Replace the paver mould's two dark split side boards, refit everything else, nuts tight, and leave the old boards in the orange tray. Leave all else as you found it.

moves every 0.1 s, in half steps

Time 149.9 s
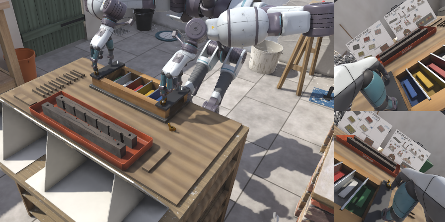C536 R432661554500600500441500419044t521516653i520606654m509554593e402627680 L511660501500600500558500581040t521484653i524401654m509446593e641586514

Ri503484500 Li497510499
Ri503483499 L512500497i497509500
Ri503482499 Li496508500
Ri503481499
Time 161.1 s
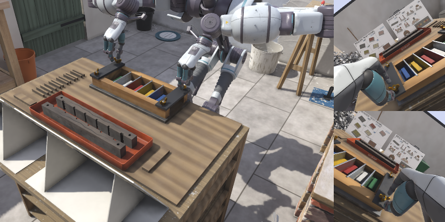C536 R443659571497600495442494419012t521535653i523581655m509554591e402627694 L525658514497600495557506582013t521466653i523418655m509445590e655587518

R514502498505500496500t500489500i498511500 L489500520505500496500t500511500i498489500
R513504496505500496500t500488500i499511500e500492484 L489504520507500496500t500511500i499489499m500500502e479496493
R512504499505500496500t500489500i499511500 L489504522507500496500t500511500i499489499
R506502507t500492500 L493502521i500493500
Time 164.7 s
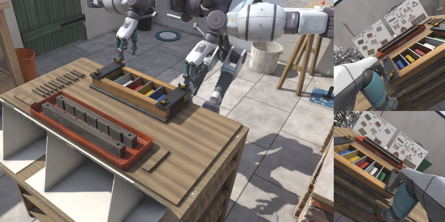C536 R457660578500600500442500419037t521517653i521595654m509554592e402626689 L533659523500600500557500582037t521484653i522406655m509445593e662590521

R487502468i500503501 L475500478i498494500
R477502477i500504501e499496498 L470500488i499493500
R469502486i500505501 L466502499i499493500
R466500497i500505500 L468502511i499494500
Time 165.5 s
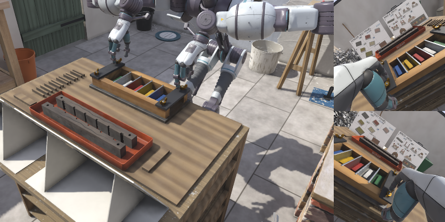C536 R449660573500600500442500418040t521517653i522601655m509554592e402626691 L524659522500600500557500582042t521484653i520397655m509445593e651585518

R501500502i499501499 Li501503500
Ri499500499 Li501504500
hold
Ri499499500 Li501504500
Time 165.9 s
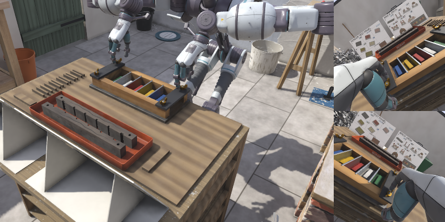C536 R449660573500600500442500418041t521517653i522602654m509554592e402626691 L524659522500600500557500582041t521484653i521398654m509445593e651585518

R499500502i499498500 Li501504500
Li501505500
Ri499498500
Ri499497500 Li500505500
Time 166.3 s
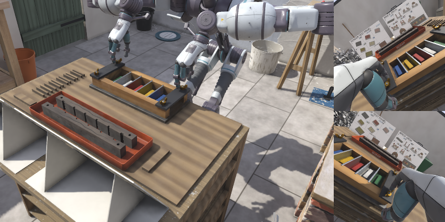C536 R449660574500600500442500418040t521517653i521601654m509554592e402626691 L524659522500600500557500582040t521484653i522400655m509445593e651585518

Ri500497500
hold
R496498507 L500498508e499504498
R488500518i500497500 L498498521i501504500e491500496
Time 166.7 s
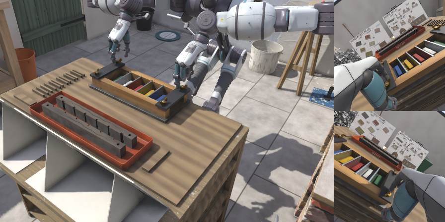C536 R448660574500600500442500418040t521517653i521600654m509554592e402626692 L524659523500600500557500582040t521484653i521400655m509445593e651585518

R489500528 L502500531e491498498
R495500535 L510498535
R505500534 L518498528
R516498529 L526498520
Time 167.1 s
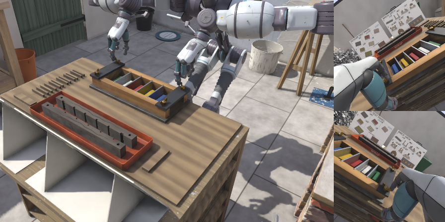C536 R447661580500600500442500419040t521517653i521599654m509554592e403625699 L525659529500600500557500582040t521484653i522401655m509445593e651585518

R526500520 L531502506i500504500
R532500510i501497500 L534502495
R533500499 L531500483i499501500
R530500488 L525500477
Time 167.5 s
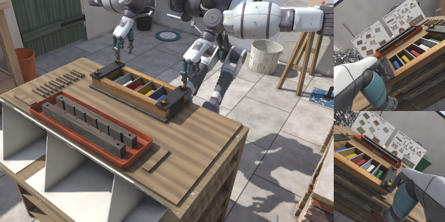C536 R453660583500600500442500419039t521517653i521599654m509554592e403626698 L532659528499600500557500582038t521484653i522405655m509445593e659587520

R525500479e495496460 L513500472i498498500
R519500472i501499501 L501502466i499497500
R507500467 L491502467i499496500
R497502466 L482502472i499495500
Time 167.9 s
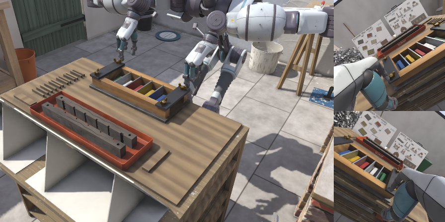C536 R457660578500600500442500419038t521517653i521596655m509554592e402625689 L533659522500600500557500582037t521483653i522405655m509445593e661589521

R485504469i500503500 L474502480i499494500e476498488
R475504478i500504500 L468502490
R468502488i500505500 L467500501i499494500
R466500497i500506500 L468500513i500495500
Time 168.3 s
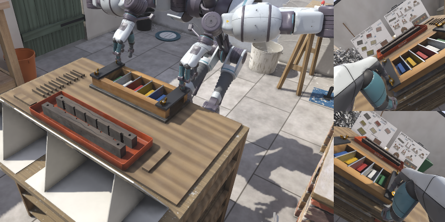C536 R453661573500600500442500418038t521517653i522596655m509554592e402626688 L527659520500600500557500582040t521483653i521401655m509445593e655587519

R467500509i499506499 L475500523
R470500521 L484500531
R481500528 L495500535i501501500
R491500534i499501500 L507500533i501503500
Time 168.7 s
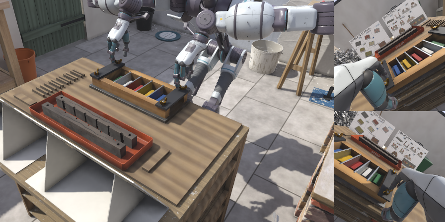C536 R447661576500600500442500418041t521517653i522603654m509554592e402626695 L524660525500600500557500582042t521483653i520396655m509445593e650584517

R503500532i499499500 L516500527i501505500
R512500530i499497500 L524500520i501506500e520512505
R523500525i499496500 L530500510i501506500
R529500515i500495500e498490501 L535500501i501507500
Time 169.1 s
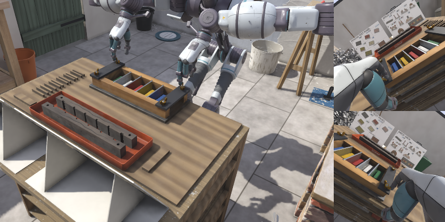C536 R449661582500600500442500419042t521517653i521604654m509554592e403626700 L528660530499600500557500582041t521484653i522398655m509445593e654586518

R532500504i500494500e497492482 L532500489
R531498493i501494500 L527500478
R528500482i501494500 L517502470
R522500473 L506500467i499500499
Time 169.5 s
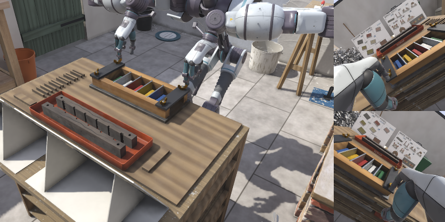C536 R455661581500600500442500419039t521517653i521598654m509554592e402625695 L533660526499600500557500582038t521484653i523405655m509445593e661589521

R512502468 L495500466i498498500
R501502466 L485502469
R489502468i500502501 L475502478i498495500
R478502473i500504501 L470502488i499494500
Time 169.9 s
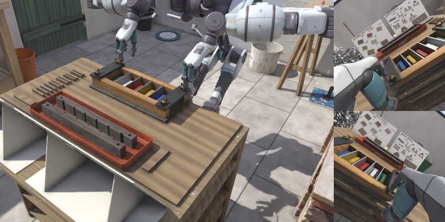C536 R456661575500600500442500419037t521517653i521594654m509554592e402626687 L531660520500600500557500582037t521483653i521406654m509445593e660589520

R470502483i500505501 L466502499i499493500
R467502494i500506500 L467500509
R466502505i499506500 L472500520i499496500
R467500517i499505499 L481500530e473494491
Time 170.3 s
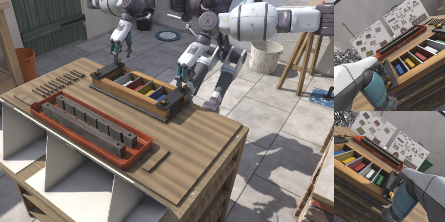C536 R450661573500600500442500418039t521517653i522598655m509554592e402626690 L525660521500600500557500582041t521483653i520398654m509445593e652585518

R476500525i499504499 L491500536
R488500532 L503500534i501502500
R499500534i499500500 L512500530
R508500531i499498500e501492533 L521500523i501505501
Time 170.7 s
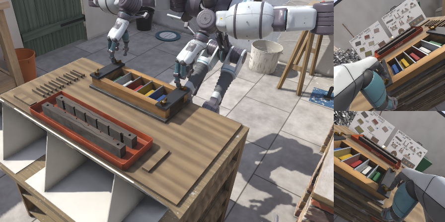C536 R447661579500600500442500418042t521517653i521604654m509554592e403626698 L525660528500600500557500582043t521484653i521395654m509445593e650585517

R517500524i499497500 L525500514i501506501
R519498516i500495500 L526500505i501508500
R519498509i500494500 L523500500i500509500
R518500505i501493500 L520500497i500510499
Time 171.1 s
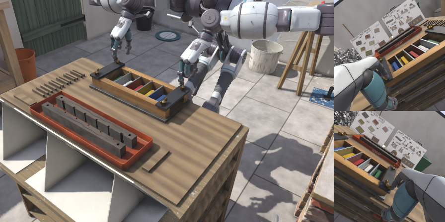C536 R450661582500600500442500419042t521517653i520604654m509554592e403625700 L529660530499600500558500582042t521484653i523396655m509445593e655586519

R517500502i501492500 L519500493
R518498499i501491500 L517500493i498510499
R516498500i502489500 L515500494i497510499
Ri502488500 Li497511499
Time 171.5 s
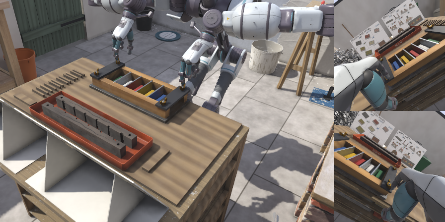C536 R452661583500600500441500419042t521517653i520604654m509554592e403625698 L530660529499600500559500581041t521484653i524398655m509445593e658587520

Ri502487500
Ri502487500 Li496512499
Ri502486500
Ri503486500 Li496512499
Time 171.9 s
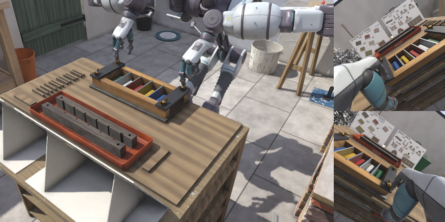C536 R452661582500600500441500419042t521517653i520603654m509554592e403625698 L530660529499600500559500581040t521484653i523401655m509445593e659588520

Ri503485500 L512500497i496510499
R502494501i503485500 L505496503i496510499
R495486504i503484499 L500488506i496508499
R501460504 L506460500i496505499e500484506
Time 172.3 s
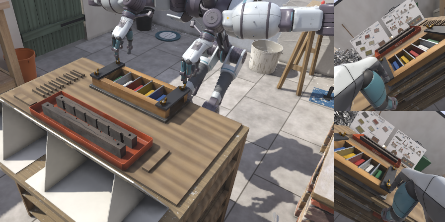C536 R451660583500600500441500419038t521517653i521596655m509554592e403625699 L530659529500600500558500581036t521484653i522409654m509445593e657586520

R507434504t500499500i503491499 L517434493t500498500i497499499e523486516
R497418518t500495500i500508501 L537418484t500502500i499491500e551498527
R477414537t500492500i498518501 L555416474t500506500i499487500
R461418554t500490500i498521500 L569420473t500509500i500485500
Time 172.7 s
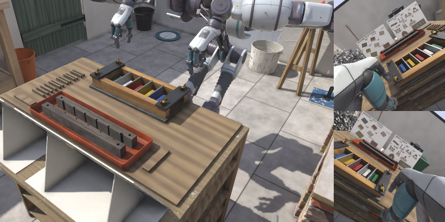C536 R450644587500600500442500419042t521513653i523596655m509554592e403619702 L538643526499600500557500582041t521485653i521402654m509445593e668586525

R454426560t500489500i499518500 L574426475t500511500i500487500
R459442553t500489500i499514500e515482570 L566440478t500511500i500488500
R467456538t500492500e512484553 L549456480499500498500t500511500i500490500
R480476518i500504500 L525478487t500507500
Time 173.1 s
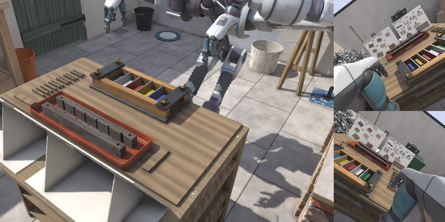C536 R441631598500600499442500419066t521500653i521617655m509554592e407615717 L551630522499600500557501582062t521498653i521385654m509445593e681592533

L507494494
hold
R500502500
hold
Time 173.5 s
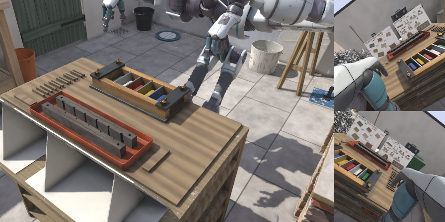C536 R440630598500600500442500419068t521498653i521618655m509554592e407615717 L552629521500600500557500582067t521502653i521383654m509445593e682592534

hold
hold
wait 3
R499500498
hold
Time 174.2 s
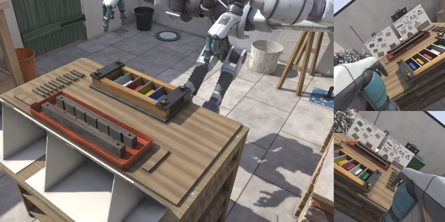C536 R440630598500600500442500419068t521498653i521618655m509554592e407615717 L552629521500600500557500582067t521502653i521383654m509445593e682592534

hold
hold
hold
hold
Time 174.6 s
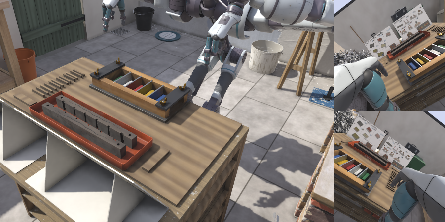C536 R440630598500600500442500419068t521498653i521618655m509554592e407615717 L552629521500600500557500582067t521502653i521383654m509445593e682592534

hold
hold
hold
hold
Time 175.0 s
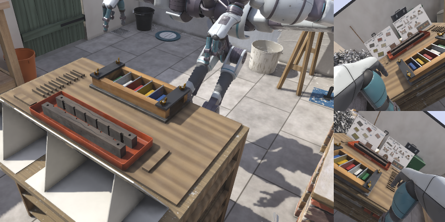C536 R440630598500600500442500419068t521498653i521618655m509554592e407615717 L552629521500600500557500582067t521502653i521383654m509445593e682592534

done
